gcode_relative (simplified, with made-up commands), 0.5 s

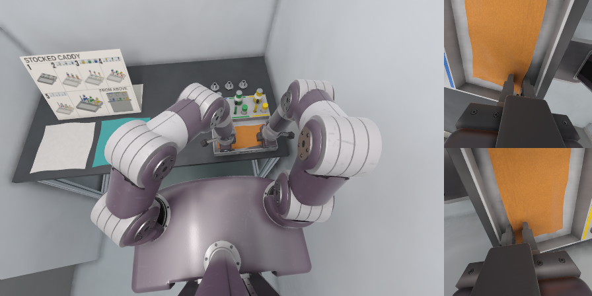R 379 -240 23, 17 1 -99, 99 0 17, 21. L 379 -55 24, 17 0 -98, -98 1 -17, 20. Base. Head -6 66. Camera 2 -8 854, 40 -4 -91, -10 -100 0

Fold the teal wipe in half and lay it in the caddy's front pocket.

T1 G91 G1 X-1.0 Y-0.3 Z11.3 A0.0 B0.0 C0.0 S23.9
T2 G91 G1 X-0.9 Y0.4 Z10.3 A0.1 B0.1 C0.0 S24.4
